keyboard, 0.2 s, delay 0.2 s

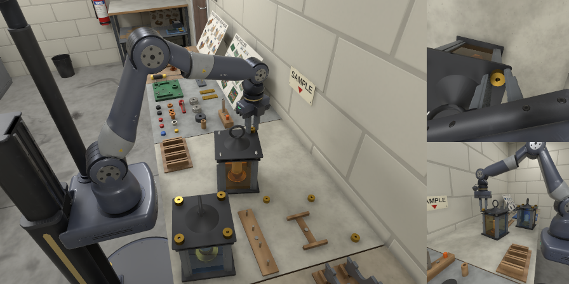R 110 600 812, 0 100 0, 86 0 51, 24. Base. Camera 1652, -3 63 78, 100 5 0

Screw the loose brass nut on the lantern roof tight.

> e24 x24
